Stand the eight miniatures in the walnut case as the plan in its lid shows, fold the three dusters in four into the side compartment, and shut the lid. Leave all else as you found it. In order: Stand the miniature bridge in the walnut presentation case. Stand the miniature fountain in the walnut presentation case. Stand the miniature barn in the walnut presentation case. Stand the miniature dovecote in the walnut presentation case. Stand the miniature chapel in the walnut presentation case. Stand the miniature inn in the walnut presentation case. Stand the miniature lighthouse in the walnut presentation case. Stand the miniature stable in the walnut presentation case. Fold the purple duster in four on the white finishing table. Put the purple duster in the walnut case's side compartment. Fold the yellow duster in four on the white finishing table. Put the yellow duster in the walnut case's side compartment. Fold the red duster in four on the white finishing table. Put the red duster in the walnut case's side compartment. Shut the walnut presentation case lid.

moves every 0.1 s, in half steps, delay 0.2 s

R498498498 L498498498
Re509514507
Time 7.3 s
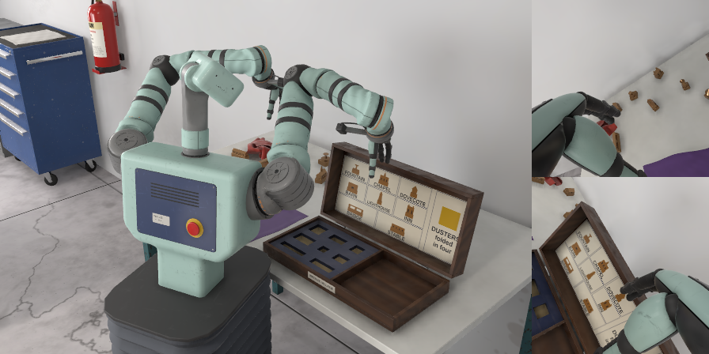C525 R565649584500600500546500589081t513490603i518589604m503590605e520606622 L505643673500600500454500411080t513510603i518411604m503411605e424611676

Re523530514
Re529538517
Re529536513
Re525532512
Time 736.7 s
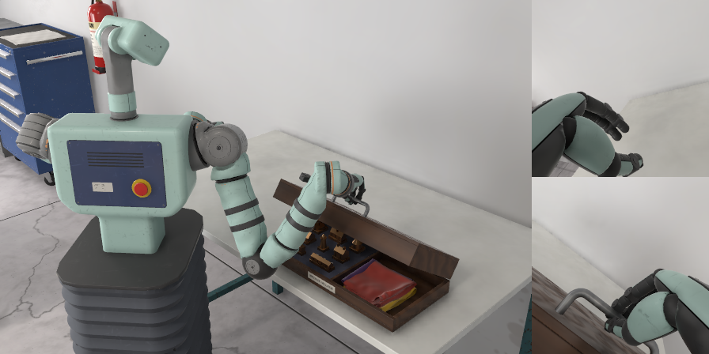C525 R550677590512592537572466561000t513534603i518545606m503541604e487704565 L464682709540587529490536407027t512481604i518440605m503440605e374680662

R470510475507498491500e460520523
R470510475509498491500e461518527
R472512477509498491500e463516529
R472514477507498489500e465514527
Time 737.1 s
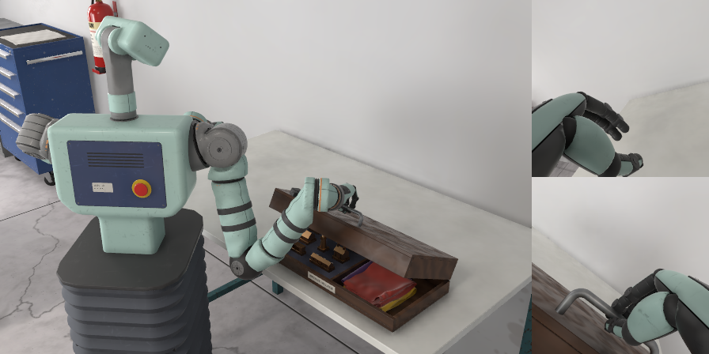C525 R546682587519588543569457558000t513534603i518545606m503541604e479708572 L464682709540587529490536407027t512481604i518440605m503440605e374680662

R472516477507498489500e467512527
R474514478509498491500e475510530
R476514480509498493500e487508535
R478514480507498493500e493508534
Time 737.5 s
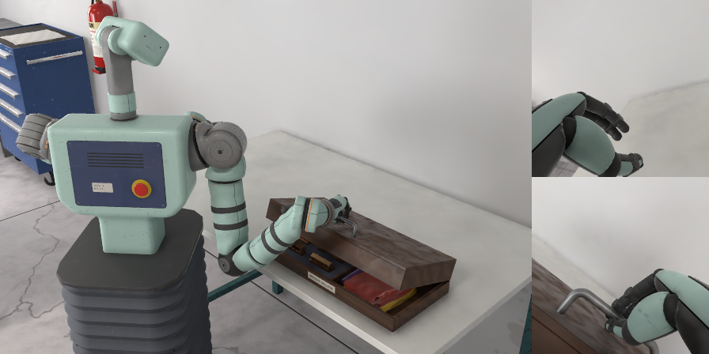C525 R542688583526584548565448555000t512534603i518545606m503541604e472710580 L464682709541587529490536407027t512481604i518440605m503440605e374680662

R480514482505498490500e494508528
R480512482505500492500e494506524
R481510484505500492500e496502524
R483510486507498493500e498502520
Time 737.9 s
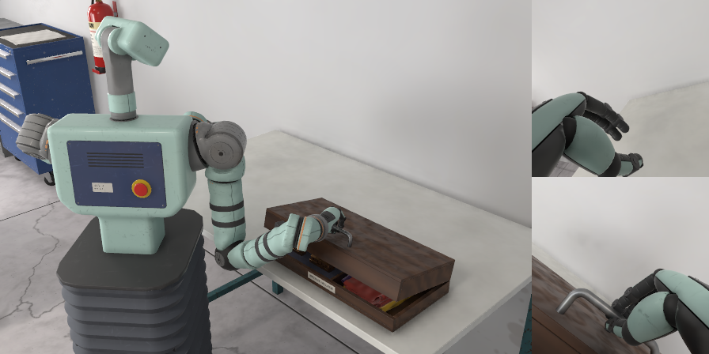C525 R539693581531579553561441552000t512534603i518545606m503541604e471711587 L464682709541587529490536407027t512481604i518440605m503440605e374680662

R483508486505498494500e499502516
R485508487504498496500e501502514
R485506487505498494500e503500512
R487504489e503502510
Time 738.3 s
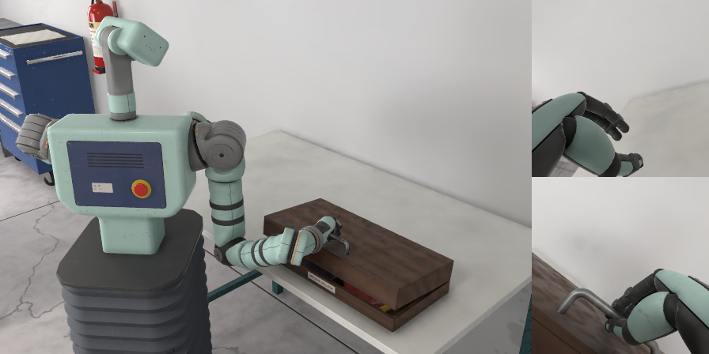C525 R537697579534575556559436550000t512534603i518545606m503541604e471711592 L464682709541587529490536407027t512481604i518440605m503440605e374680662

R489502489502500496500e503502508
R489500489e503502506
R489498491502498496500e503502506
R489496491
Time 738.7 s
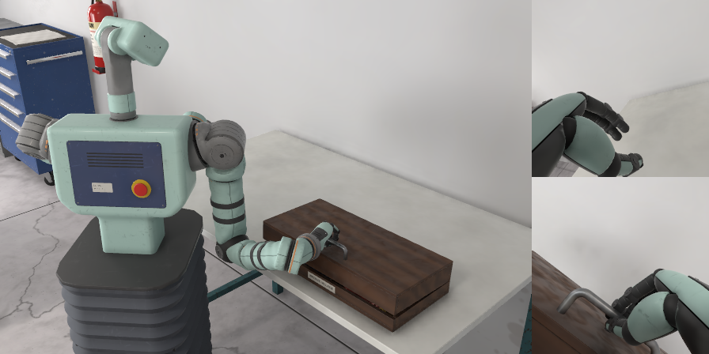C525 R536700578537573558557433548000t512534603i518544606m503541604e472711595 L464682709541587529490536407027t512481604i518440605m503440605e374680662

R491496491
hold
hold
hold
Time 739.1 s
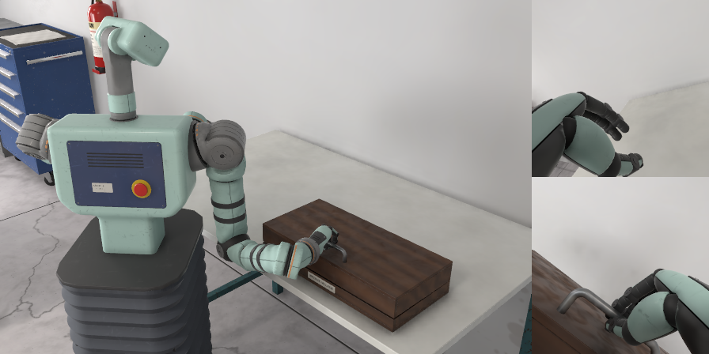C525 R536701578537572559556432548000t512534603i518544606m503541604e472711595 L464682709541587529490536407027t512481604i518440605m503440605e374680662

R491492491
R491494491
R491494491
hold
hold
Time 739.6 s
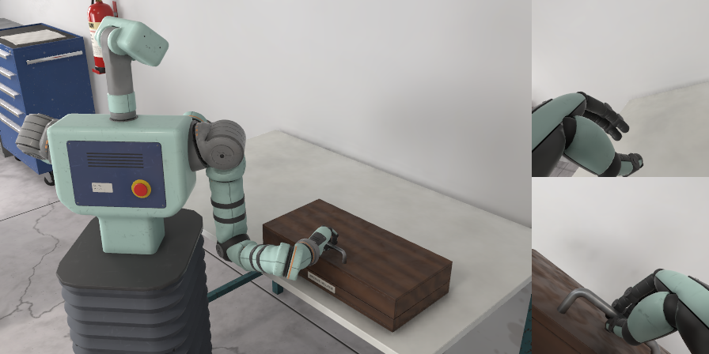C525 R535702578537572559556432548000t512534603i518544606m503541604e472711595 L464682709541587529490536407027t512481604i518440605m503440605e374680662

hold
R494502495t502512495i499490496m500498499
R494504495t500501500i500499500m500499500
Rt500497501i500501500m500501500
Rt500496501i499500499m500502500
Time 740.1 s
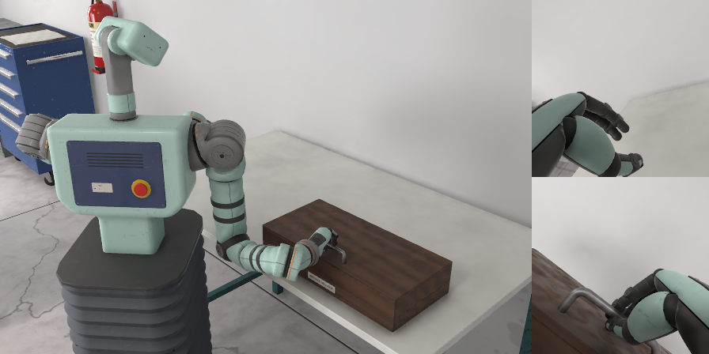C525 R535703578537572559555432548000t513536603i519546606m503540604e472711596 L464682709541587529490536407027t512481604i518440605m503440605e374680662

R496498498t500496500i499499499m500502499
Rt500496500i499500499m500502499
Rt500495500i499503499m500508500
Rt500496501m500509501
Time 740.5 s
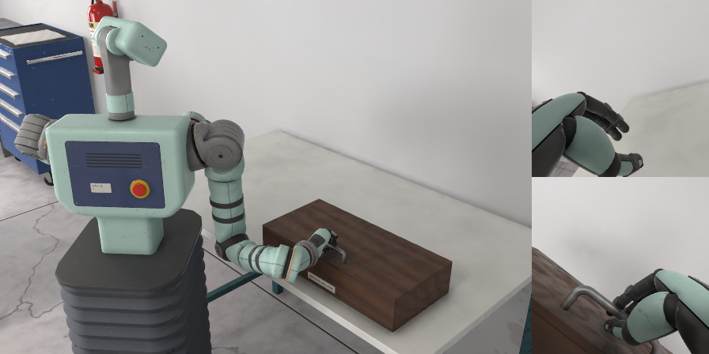C525 R535703577537572559556432548002t512532603i519549606m503544604e471711596 L464682709541587529490536407027t512481604i518440605m503440605e375680662

Ri499503499m501508501
Rt500496501i500503500
Rt500496500i500503500m500503500
hold
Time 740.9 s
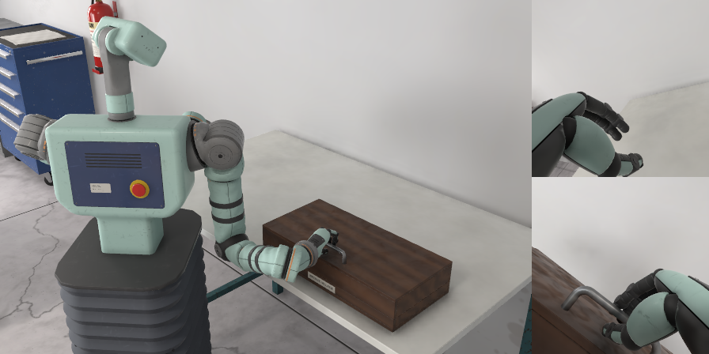C525 R535703577537572559555432548012t512528604i518552605m503553605e472711596 L464682709541587529490536407027t512481604i518440605m503440605e375680662

Ri500501500
Rt500497500i500502500m500502500
Rt500497500i500503500m500503500
R496496498
hold
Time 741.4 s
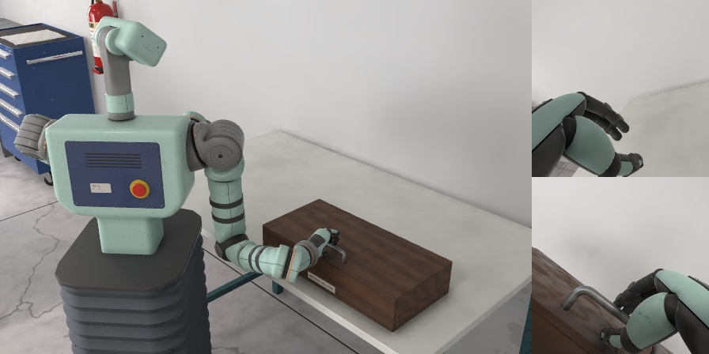C525 R535703577537572559555432548021t512523604i518556605m503556605e472711596 L464682709541587529490536407027t512481604i518440605m503440605e375680662

R498496498t501497500i500502500m500502500
R498494496i500502500
R497492494t500497500i500503500m500503500
R493490491
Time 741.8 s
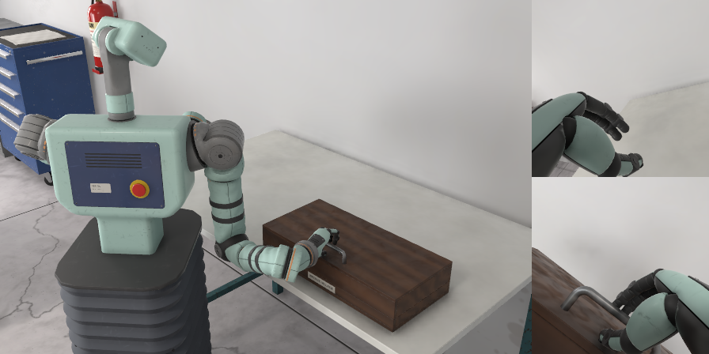C525 R535702577537572559555432548026t513520604i518559605m503559605e471711595 L464682709541587529490536407027t512481604i518440605m503440605e375680662

R491486489t500497500i500502500m500502500e503502494
R491482487e507502491
R489480485i500502500m500502500e501500486
R487478483e498500480
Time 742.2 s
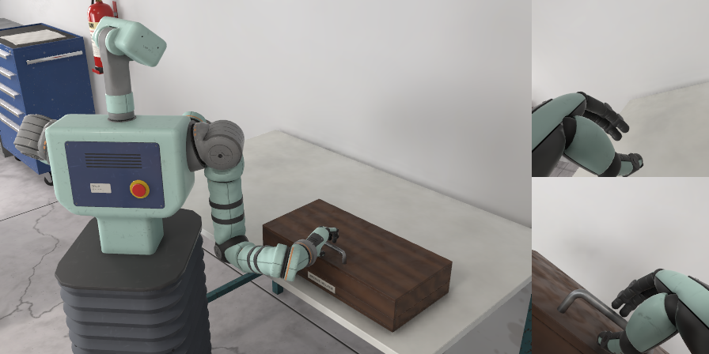C525 R533700575537572559555432548031t513518604i518561605m503561605e472711593 L464682709541587529490536407027t512481604i518440605m503440605e375680662

R489478483t500499500e500500480
R493484489
hold
hold
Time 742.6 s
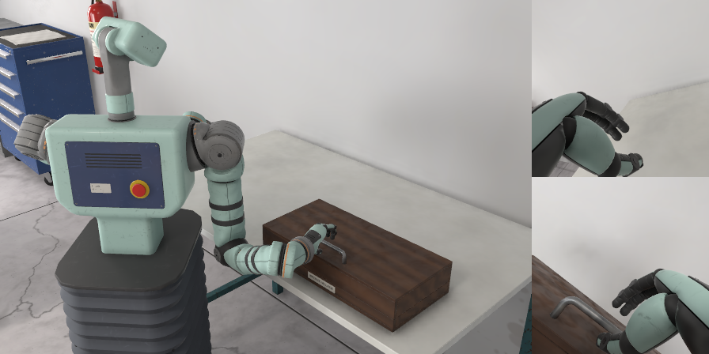C525 R532696572537572559555432548034t513517604i518563605m503563605e471711589 L464682709541587529490536407027t512481604i518440605m503440605e375680662

hold
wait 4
R498494498t500499500i500501500m500501500 Lt500502500i500499500m500499500
R498488496498500502500t500497500i500503500m500503500 L498494500t500503500i500497500m500497500e497492510
R497480494495500506500 L498492498t500504500e497490510
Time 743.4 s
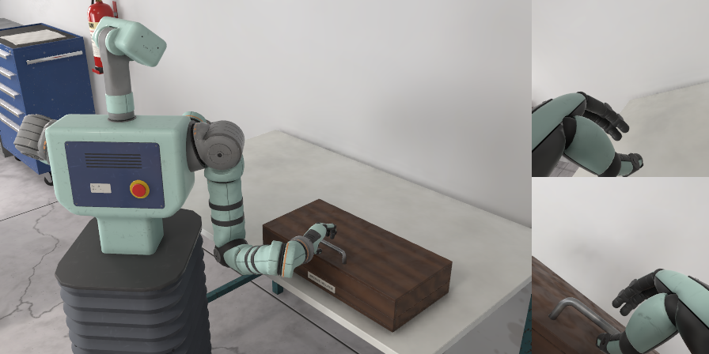C525 R532696572537572559555432548034t513516604i518563605m503563605e471711589 L464682709541587529490536407028t512481604i518440605m503440605e375680662

R497474492495500508500t500497500 L496490498i500497500m500497500
R495470490493500507500t500496500i500503500m501503500 L496488500t500505500i500495500m500495500
R495464488491500509500 L498486500t500503500i500497500m500497500
R497456486491502511500t500493500i500506500m500506500 L498484498t500507500i500493500m500493500
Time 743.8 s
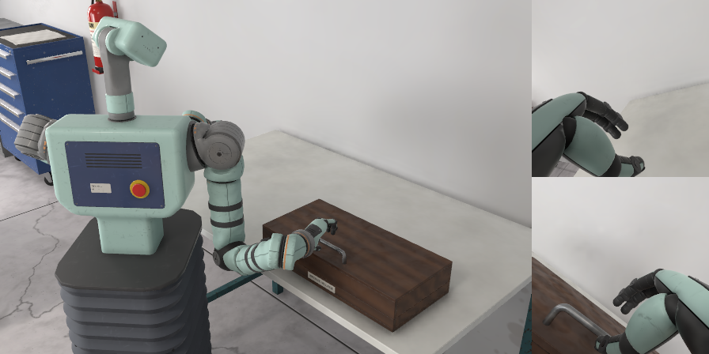C525 R531691571533576556559437551041t512513604i518566605m503566605e471711583 L464681709541587529490536407036t512485604i518436605m503436605e374679664

R497450486491500513500t500498500i500502500m500502500 L498484498t501502500i500498500m500498500
R499450490489500513500t500494500i500507500m500506500e491480421 L498482498t501507500i500494500m500494500
R501454492489500511500t500498500i500502500m500502500e491476423 L498482498t500502500i500499500m500499500
R503456492491500509500t500493500i500507500m500507500 L498482498t500507500i500493500m500493500e501490508
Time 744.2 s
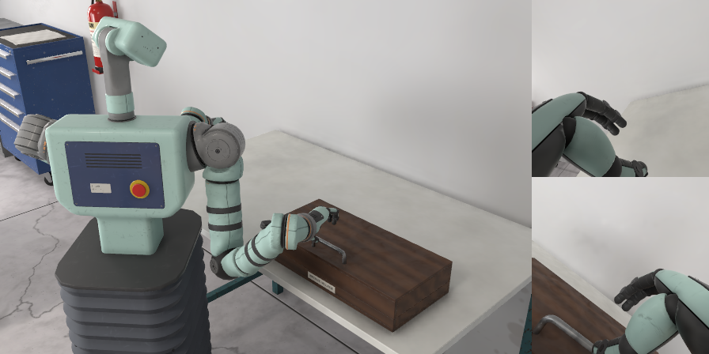C525 R531682568525584549565448556050t512508604i518571605m504570605e470708567 L464678709541587529490536407046t513490604i518431605m503431605e375678664

R505460494493500507500t501498500i500501500m500502500 L498484500t500502500i500498500m500498500e497486512
R504464496493500507500t501493500i500506500m500507500 L498488500t500507500i500493500m500493500e499490508
R502470496495500508500t500498500i500502500m500502500 L498488500t500502500i500499500m500499500
R502474498495500506500t500493500i500507500m500507500 L496490500t500507500i500494500m500493500
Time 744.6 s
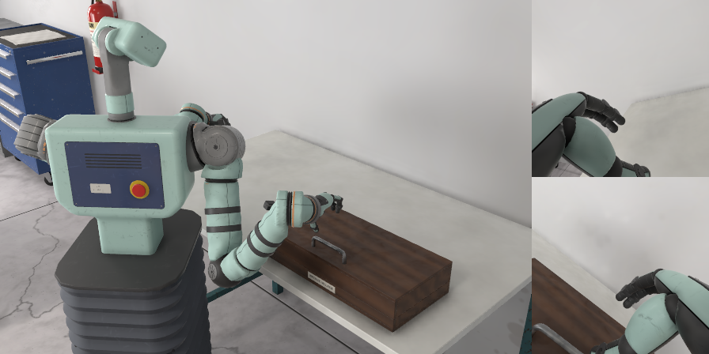C525 R532674567518588543568457559060t513503604i518575606m504576605e471702554 L464675709541587529490536407056t513495604i518426605m503426605e375676666

R500478498496500504500t500498500i500502500m500502500 L496490500t500502500i500498500m500498500
R500482498t500493500i500506500m500507500 Lt500507500i500493500m500493500
R500488498500502502500i500505500 L498494500t500508500i500493500m500493500
Lt500507500i500493500
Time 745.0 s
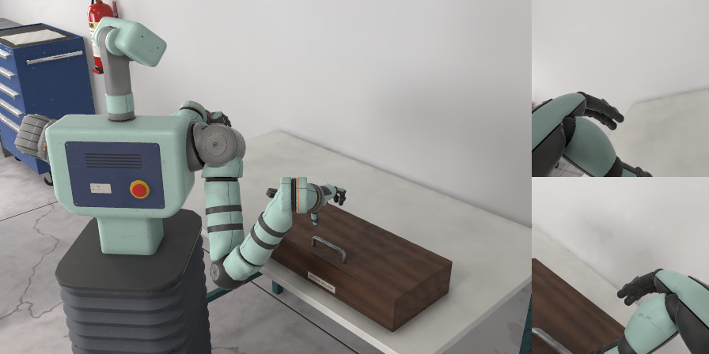C525 R533669566515590540570461560071t513498604i518581606m503581605e473698547 L464673709541587529490536407066t513500604i518421605m503421605e376675666

R498496500500500500500t500498500
hold
hold
hold
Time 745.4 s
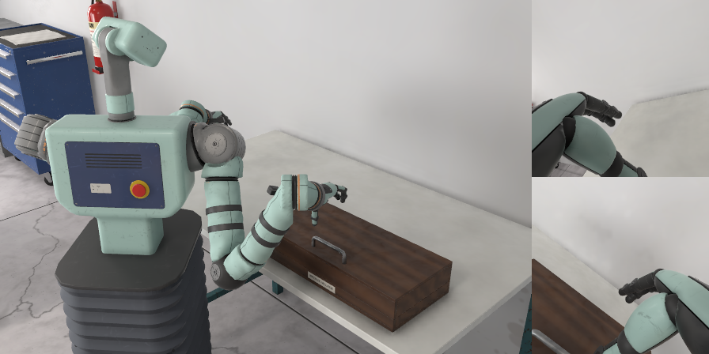C525 R533669566515590540570462560080t512493604i518586605m503585605e473698547 L464673709541587529490536407080t512507604i518414605m503415605e376675666

hold
L498498500
L498498502
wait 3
B498503500
B490512500
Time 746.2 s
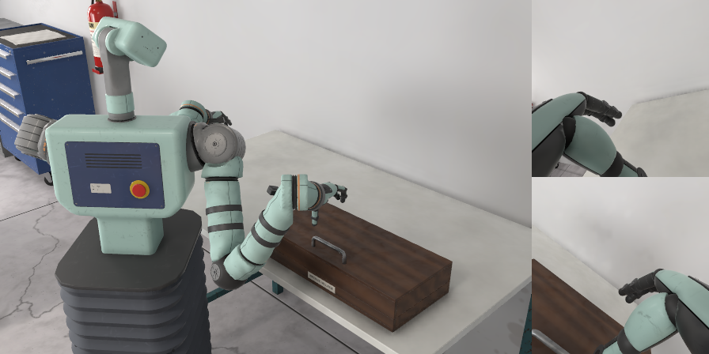C525 R533669566515590540570462560080t513493604i518586605m503585605e473698547 L464673709541587529490536407080t513507604i518414605m503415605e376675666

B480523500
B471532501
B466538501
R491494491 B465540500
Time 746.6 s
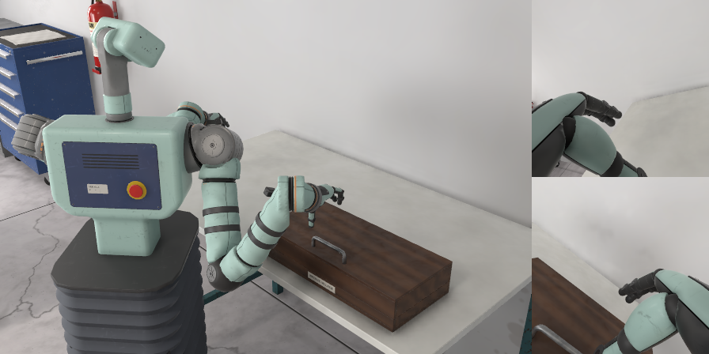C525 R527670562514591540571463560080t513493604i518586605m503585605e463698539 L458674705540587529490535407080t513507604i518414605m503415605e365676659

B468537500
B475529501
B484518501
hold
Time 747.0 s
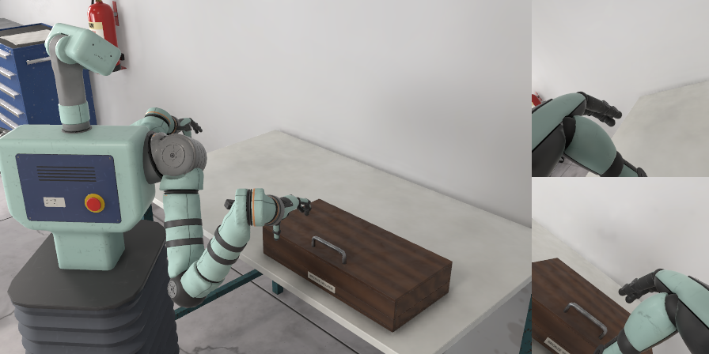C525 R506668547515590541570461560080t513493604i518586605m503585605e447698528 L437672690541586530491536407080t513507604i518414605m503415605e349675647

hold
hold
hold
hold
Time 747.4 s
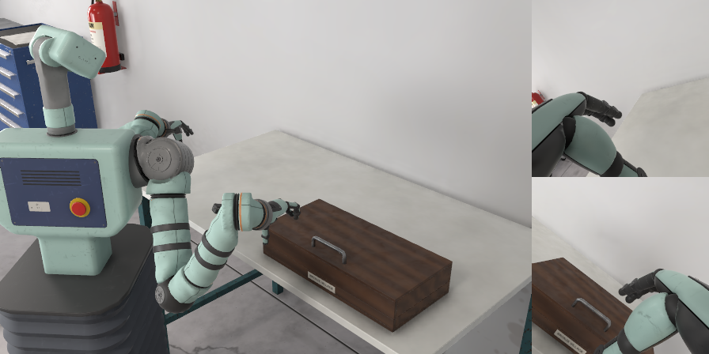C525 R505669547514590540570462560080t513493604i518586605m503585605e445698527 L435673689540587529490536407080t513507604i518414605m503415605e347675646

hold
hold
hold
hold
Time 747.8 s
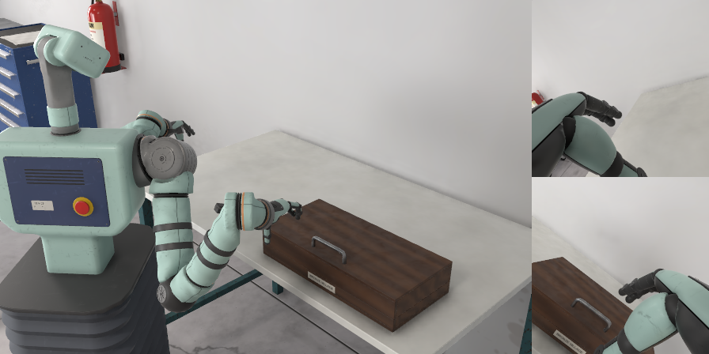C525 R504669546515590540570462560080t513493604i518586605m503585605e445698527 L434673689541586529491536407080t513507604i518414605m503415605e347675646

hold
hold
hold
hold
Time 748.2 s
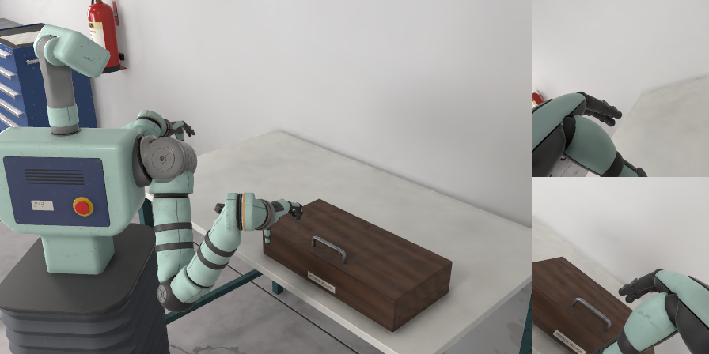C525 R505669547515590540570462560080t513493604i518586605m503585605e445698527 L435673689541587529490536407080t513507604i518414605m503415605e347675646

hold
hold
hold
hold
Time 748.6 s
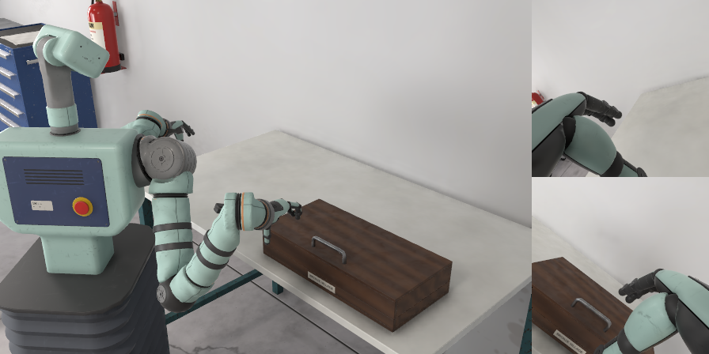C525 R504669546515590540570462560080t513493604i518586605m503585605e445698527 L435673689541587529490536407080t513507604i518414605m503415605e347675646

hold
hold
hold
hold
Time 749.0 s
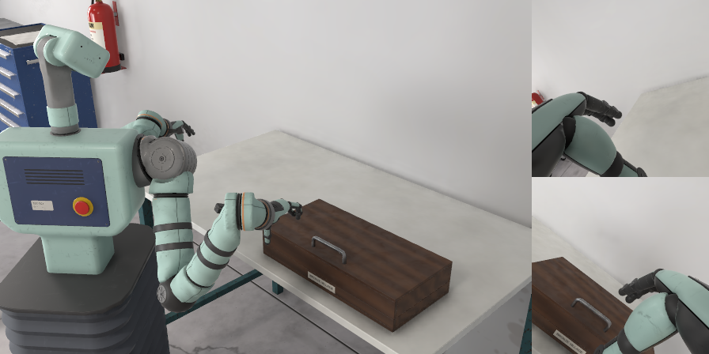C525 R504669546515590540570462560080t513493604i518586605m503585605e445698527 L435673689541587529490536407080t513507604i518414605m503415605e347675646

hold
hold
hold
hold
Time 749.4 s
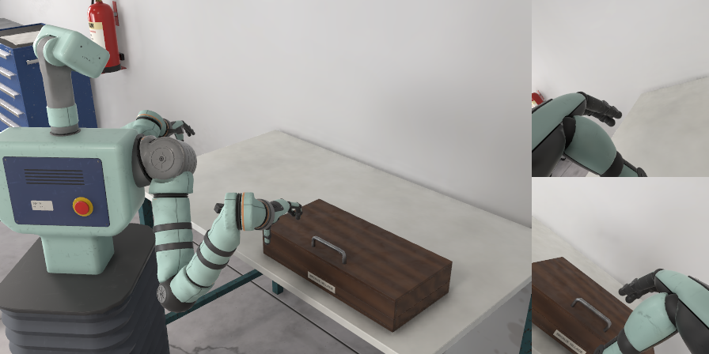C525 R504669546515590540570462560080t513493604i518586605m503585605e445698527 L435673689541587529490536407080t513507604i518414605m503415605e347675646

done
